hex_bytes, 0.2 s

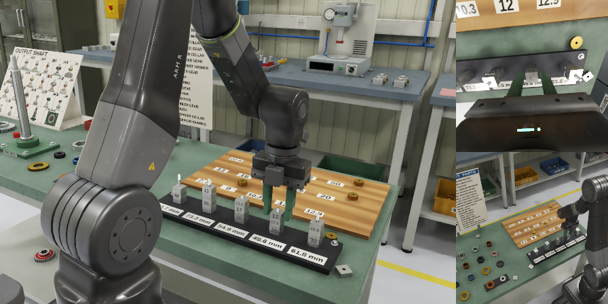R 114 413 718, 0 100 0, 87 0 -50, 36. Base. Camera 468, 1 37 93, 100 -2 0

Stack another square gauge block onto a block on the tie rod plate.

7F784A6AF7FD7FE838BC0800800800
